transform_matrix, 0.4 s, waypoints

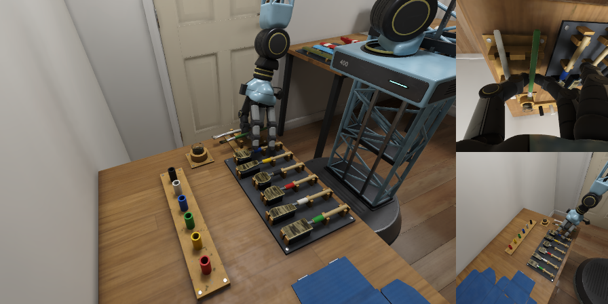R 564 -30 51, 35 16 -92, -4 99 15, 4, tips 0 -16 174, 30 99 175, 0 12 177, -30 99 175. Camera 861 539 495, -28 -72 -64, -92 40 -4
matrix: -0.936 -0.038 0.349 0.564 0.018 0.987 0.157 -0.030 -0.351 0.153 -0.924 0.051; gripper: 0.004; thumb: 0.000 -0.016 0.174; index: 0.030 0.099 0.175; middle: 0.000 0.012 0.177; ring: -0.030 0.099 0.175

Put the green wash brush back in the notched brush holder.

matrix: -0.934 -0.038 0.356 0.564 0.021 0.987 0.161 -0.030 -0.358 0.158 -0.920 0.039; gripper: 0.007; thumb: 0.000 -0.018 0.174
